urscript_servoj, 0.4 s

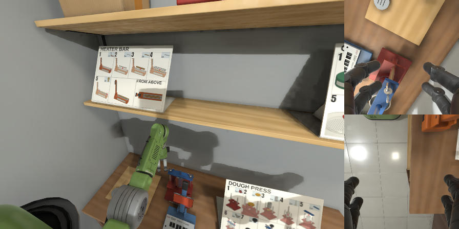R joints 70 -20 89 44 119 149 47, 219 -583 233, 0 0 -100, 100 3 0, 126, tips 18 -74 147, 18 74 147, -18 74 147, -18 -74 147. L joints 5 -3 91 21 127 139 -32, 540 235 253, 0 0 -100, 90 44 0, 66, tips 18 41 147, 18 -41 147, -18 -40 147, -18 42 147. Torso joints 756. Base. Camera 119 27 869, 82 28 -49, 32 -95 0
servoj([1.2277, -0.3457, 1.5590, 0.7607, 2.0767, 2.6015, 0.8177]) # right
rq_move(0) # right
set_thumb([0.018, -0.074, 0.147]) # right
set_index([0.018, 0.074, 0.147]) # right
set_middle([-0.018, 0.074, 0.147]) # right
set_ring([-0.018, -0.074, 0.147]) # right
servoj([0.0868, -0.0592, 1.5873, 0.3636, 2.2170, 2.4249, -0.5582]) # left
rq_move(122) # left
set_thumb([0.018, 0.041, 0.147]) # left
set_index([0.018, -0.041, 0.147]) # left
set_middle([-0.018, -0.040, 0.147]) # left
set_ring([-0.018, 0.042, 0.147]) # left
set_torso([0.756])
set_base([0.000, 0.000, 0.0000])

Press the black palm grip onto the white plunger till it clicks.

servoj([0.2734, -0.0047, 1.3259, 0.5224, 2.2868, 2.3287, -0.1339]) # left
rq_move(115) # left
set_thumb([0.018, 0.042, 0.147]) # left
set_index([0.018, -0.042, 0.147]) # left
set_middle([-0.018, -0.042, 0.147]) # left
